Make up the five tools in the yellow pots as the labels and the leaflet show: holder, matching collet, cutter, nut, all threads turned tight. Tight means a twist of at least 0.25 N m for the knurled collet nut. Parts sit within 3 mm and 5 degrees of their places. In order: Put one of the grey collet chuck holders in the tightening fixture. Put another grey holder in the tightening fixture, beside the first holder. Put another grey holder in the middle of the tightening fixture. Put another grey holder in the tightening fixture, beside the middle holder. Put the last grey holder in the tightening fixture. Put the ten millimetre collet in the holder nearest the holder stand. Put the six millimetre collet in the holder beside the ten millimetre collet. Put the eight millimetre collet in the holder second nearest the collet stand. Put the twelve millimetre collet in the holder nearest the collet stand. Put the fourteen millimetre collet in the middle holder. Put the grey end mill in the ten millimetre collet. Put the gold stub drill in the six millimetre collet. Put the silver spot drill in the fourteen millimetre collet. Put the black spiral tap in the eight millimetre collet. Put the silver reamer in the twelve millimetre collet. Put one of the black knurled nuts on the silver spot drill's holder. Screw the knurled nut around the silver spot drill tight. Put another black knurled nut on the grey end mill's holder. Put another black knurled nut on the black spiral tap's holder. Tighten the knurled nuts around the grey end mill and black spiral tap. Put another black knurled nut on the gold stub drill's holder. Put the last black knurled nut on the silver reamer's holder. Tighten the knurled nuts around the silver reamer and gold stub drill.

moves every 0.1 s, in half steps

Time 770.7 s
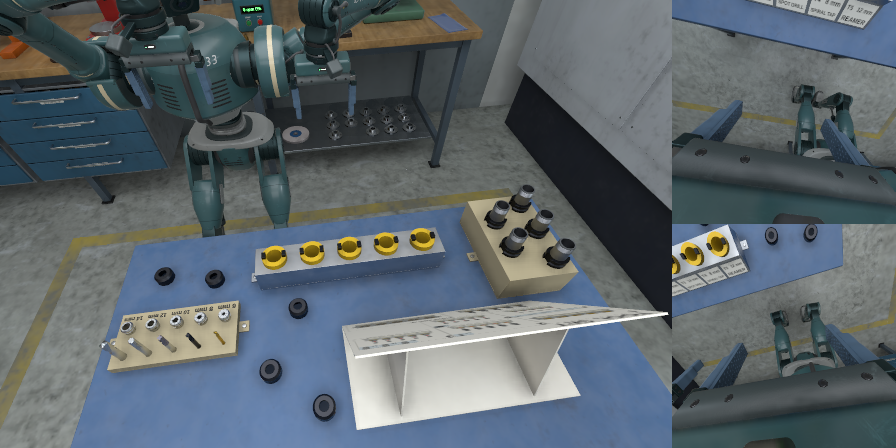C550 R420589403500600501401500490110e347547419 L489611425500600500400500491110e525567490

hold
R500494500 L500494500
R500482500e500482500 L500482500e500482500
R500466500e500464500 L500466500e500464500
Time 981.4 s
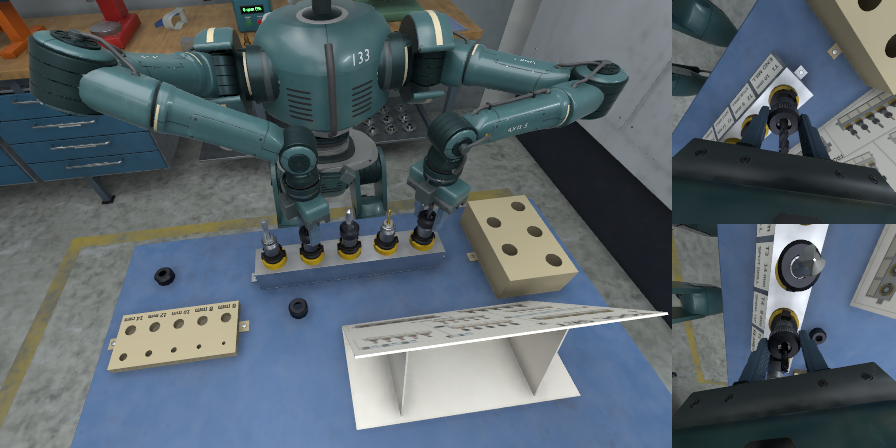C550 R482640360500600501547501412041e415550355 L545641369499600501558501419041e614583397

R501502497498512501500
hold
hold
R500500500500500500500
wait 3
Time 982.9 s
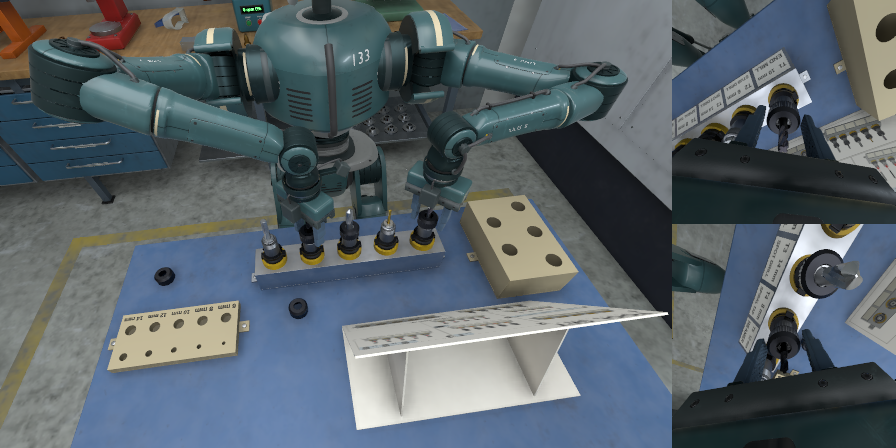C550 R482641360500600500580500440050e414553354 L544641368499600500587501451050e614584397

R500500500500390500500e494516496 L500500500500390500500e499496498
R500500500501388502500 L501500502500388500500
R500500500501390502500 L501500502500388500500
R500500500500388500500 L500500500500386500500
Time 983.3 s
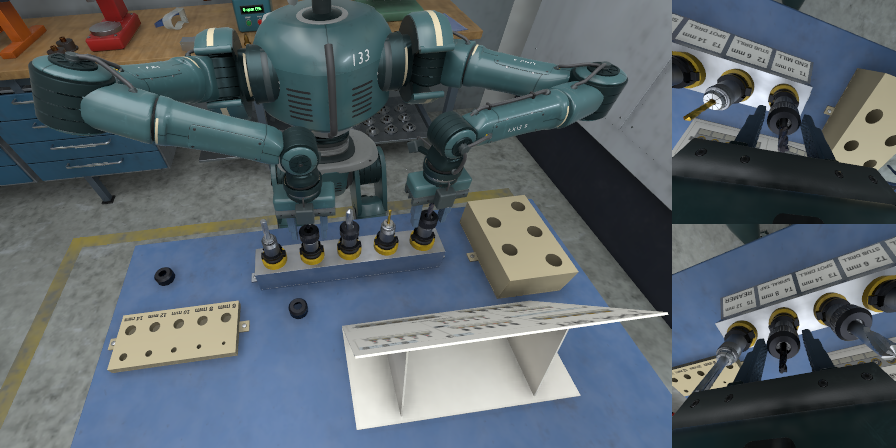C550 R482641360500600500599500517050e413556353 L545641368499600500595501531050e614584397

R500500500500388500500e495512497 L500500500500388500500e499496498
R500502500500388500500 L500500500500388500500
R500500500501390502500 L500500500500388500500
R500500500501390502500 L500500500500386500500
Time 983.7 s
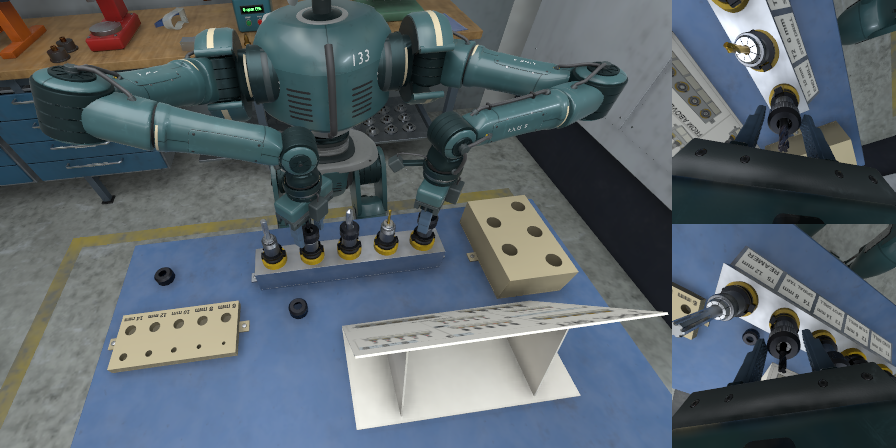C550 R482641360499600500554500584050e412560352 L544641368499600500541500591050e614584397

R499500498500390500500e497508499 L500500500500388500500e499496498
R500500500500390500500 L500500500500388500500
R501500502501390502500 L500500500500390500500
R500502500501390502500 L500500500500390500500
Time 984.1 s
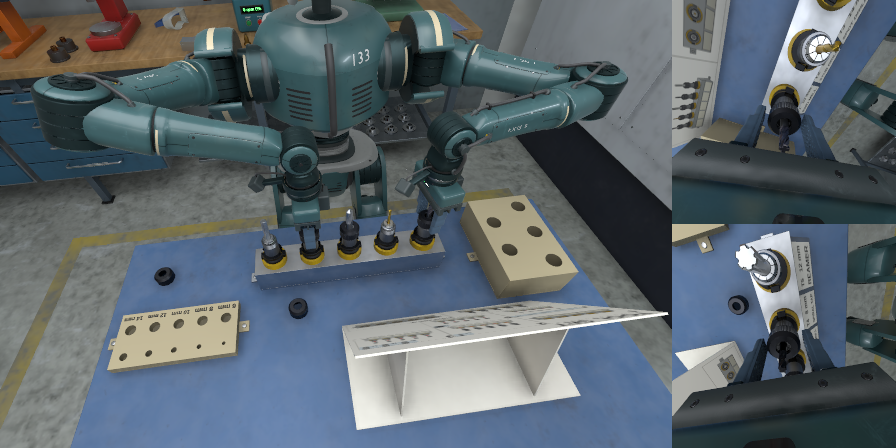C550 R482641360500600500475500597050e411562351 L544641368499600501461499592050e614584397

R499500498500390500500 L500500500500388500500e497498499
R500500500502390499500 L500500500500388500500
R500500500501390502500 L500500500497390499500
R500500500501390502500e500506500 L500500500497390499500e500498500
